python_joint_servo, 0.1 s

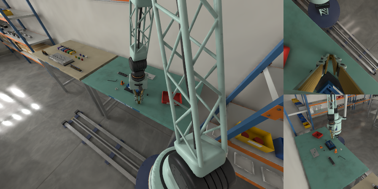R joints -2 31 136 0 14 19, 553 19 37, 0 0 -100, 29 96 0, 15. Torso joints 78. Base. Head -21 48. Camera 54 182 686, 63 -24 -74, -35 -94 0
arm.servo_j([-0.037, 0.534, 2.370, -0.007, 0.240, 0.337])
arm.gripper.move(0.015)
torso.move(0.078)
base.move(0.000, 0.000, 0.000)
head.move(-0.359, 0.834)

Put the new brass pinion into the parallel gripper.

arm.servo_j([-0.037, 0.517, 2.368, -0.006, 0.258, 0.337])
arm.gripper.move(0.009)
